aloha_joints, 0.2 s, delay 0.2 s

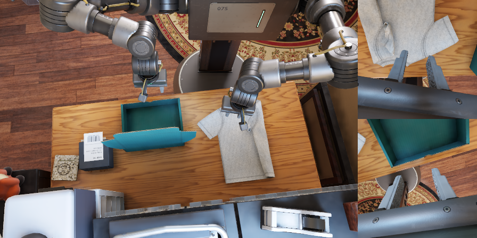R joints 137 48 -118 141 -72 25 -4, 380 -302 212, 0 0 -100, 6 -100 0, 51. L joints 117 0 -108 107 -64 20 10, 451 -1 150, 0 -1 -100, -13 -99 1, 34. Torso joints 631. Base. Camera 778 -174 1160, -29 -3 -96, -2 100 -3
[2.049, -0.008, -1.890, 1.865, -1.123, 0.351, 0.179, 0.31, 2.397, 0.832, -2.060, 2.453, -1.255, 0.445, -0.069, 0.46, 0.631, 0.000, 0.000, 0.000]

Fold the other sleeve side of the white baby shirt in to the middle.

[1.962, -0.156, -1.911, 1.669, -1.129, 0.328, 0.271, 0.29, 2.447, 0.920, -2.129, 2.400, -1.318, 0.455, -0.306, 0.46, 0.632, 0.000, 0.000, 0.000]
